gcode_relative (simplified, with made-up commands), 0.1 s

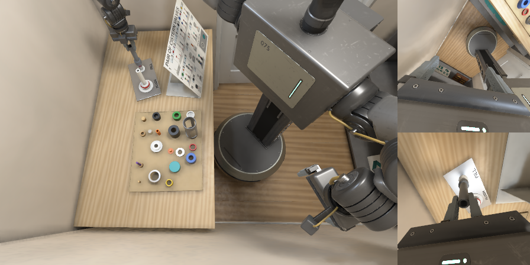R 365 -648 187, 0 0 -100, -80 59 0, 23. L 304 317 471, -11 0 -99, -23 -97 3, 110. Base. Camera 530 178 1045, -17 -29 -94, -79 62 -5

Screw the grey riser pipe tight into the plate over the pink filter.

T1 G91 G1 X0.6 Y-0.7 Z-3.0 A0.0 B0.0 C0.0 S12.5
